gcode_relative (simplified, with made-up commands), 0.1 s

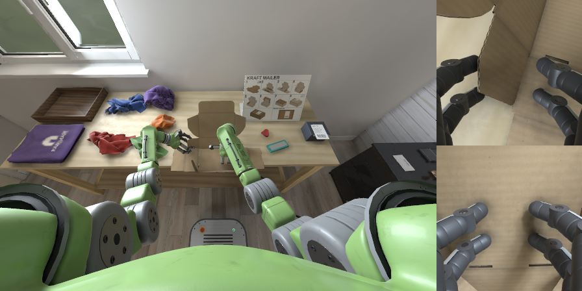R 504 -46 818, 1 -1 -100, 100 1 1, 39, tips 18 -28 147, 18 27 147, -18 27 147, -18 -28 146. L 590 174 834, 21 -67 -71, -95 -31 1, 52, tips 18 34 146, 18 -34 146, -18 -34 147, -18 34 147. Base. Head 0 58. Camera 99 0 1607, 53 0 -85, -1 -100 0

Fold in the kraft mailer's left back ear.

T1 G91 G1 X0.0 Y0.0 Z0.0 A0.0 B0.0 C0.0 S46.1
T2 G91 G1 X0.0 Y0.0 Z0.0 A0.0 B0.0 C0.0 S52.1
